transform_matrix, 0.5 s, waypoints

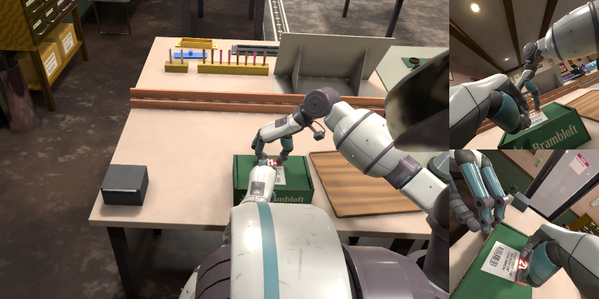R 766 96 890, 7 -2 -100, 14 99 -1, 29, tips 21 34 154, 30 83 155, 6 83 155. L 629 115 920, 71 -24 -67, -68 1 -73, 15, tips 21 -40 154, 30 -75 155, 6 -75 154. Base. Camera -138 244 1686, 76 0 -65, 2 -100 3
right matrix: -0.987 0.141 0.071 0.766 0.141 0.990 -0.016 0.096 -0.073 -0.006 -0.997 0.890; gripper: 0.029; thumb: 0.021 0.034 0.154; index: 0.030 0.083 0.155; middle: 0.006 0.083 0.155
left matrix: -0.184 -0.683 0.707 0.629 -0.971 0.013 -0.241 0.115 0.155 -0.730 -0.665 0.920; gripper: 0.015; thumb: 0.021 -0.040 0.154; index: 0.030 -0.075 0.155; middle: 0.006 -0.075 0.154
base: 0.000 0.000 0.000

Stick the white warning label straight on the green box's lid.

right matrix: -0.987 0.141 0.071 0.736 0.140 0.990 -0.019 0.095 -0.073 -0.009 -0.997 0.884
left matrix: -0.390 -0.768 0.509 0.616 -0.902 0.206 -0.381 0.223 0.188 -0.607 -0.772 0.952
